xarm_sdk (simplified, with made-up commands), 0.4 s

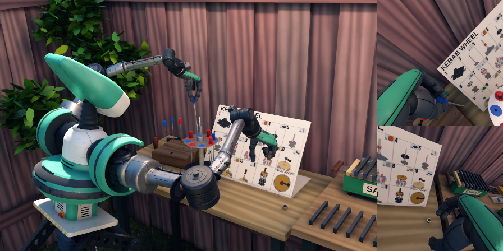R 541 -393 242, 5 16 -99, 94 -34 0, 45, tips 15 17 124, 24 76 125, 7 77 125, -10 40 66, -21 39 60. L 635 58 354, 0 -2 -100, -100 9 0, 7, tips 14 -35 126, 22 -55 126, 5 -60 126, -10 -40 60, -21 -40 54. Base. Camera -529 -1230 888, 61 70 -36, 74 -67 -5
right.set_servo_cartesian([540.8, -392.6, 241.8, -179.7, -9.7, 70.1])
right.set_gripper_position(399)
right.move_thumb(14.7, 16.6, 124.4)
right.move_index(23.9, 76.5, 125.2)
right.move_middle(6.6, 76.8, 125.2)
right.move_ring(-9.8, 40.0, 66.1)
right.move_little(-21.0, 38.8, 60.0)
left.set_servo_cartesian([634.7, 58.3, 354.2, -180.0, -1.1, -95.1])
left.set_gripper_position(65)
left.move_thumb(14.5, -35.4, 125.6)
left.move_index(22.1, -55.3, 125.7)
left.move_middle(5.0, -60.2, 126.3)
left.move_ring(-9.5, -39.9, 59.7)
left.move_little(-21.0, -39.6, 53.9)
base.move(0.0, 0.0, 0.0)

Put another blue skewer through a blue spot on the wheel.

right.set_servo_cartesian([540.8, -392.6, 241.4, -179.7, -9.7, 70.1])
right.set_gripper_position(394)
right.move_thumb(14.8, 16.4, 124.4)
right.move_index(23.6, 76.2, 125.7)
right.move_middle(6.6, 76.8, 125.1)
right.move_ring(-9.9, 40.1, 66.3)
right.move_little(-20.8, 39.2, 59.8)
left.set_servo_cartesian([590.8, -13.2, 389.6, -180.2, -1.4, -90.5])
left.set_gripper_position(0)
left.move_thumb(15.4, -42.3, 123.9)
left.move_index(21.3, -50.3, 123.9)
left.move_middle(5.1, -57.8, 125.4)
left.move_ring(-9.7, -40.0, 59.3)
left.move_little(-20.0, -39.8, 54.4)
base.move(0.0, -0.1, 0.0)
